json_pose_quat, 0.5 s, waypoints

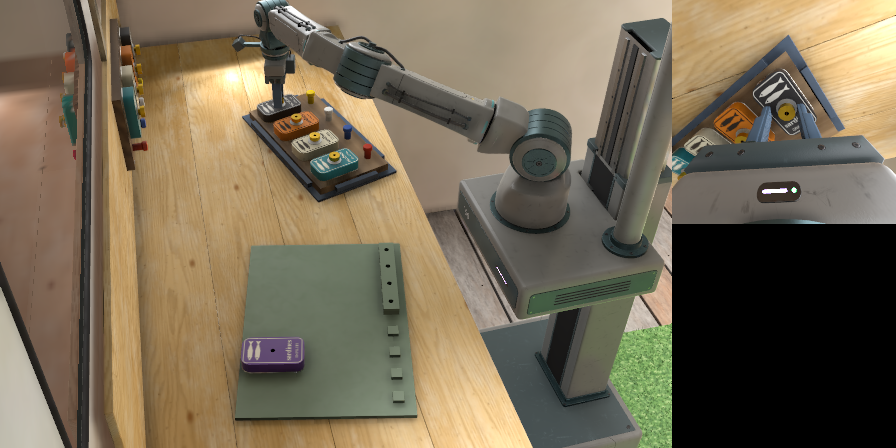R 503 -528 71, 0 1 -100, -26 -97 -1, 37. Base. Camera 768 1179 1174, -17 -73 -66, -97 24 -1
{"arm": {"position": [0.503, -0.528, 0.071], "rotation": [0.004, -0.991, 0.131, 0.001], "gripper": 0.037}, "base": [0.000, 0.000, 0.000]}

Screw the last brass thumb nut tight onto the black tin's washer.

{"arm": {"position": [0.501, -0.528, 0.157], "rotation": [0.004, -0.991, 0.131, 0.000], "gripper": 0.083}, "base": [0.000, 0.000, -0.001]}
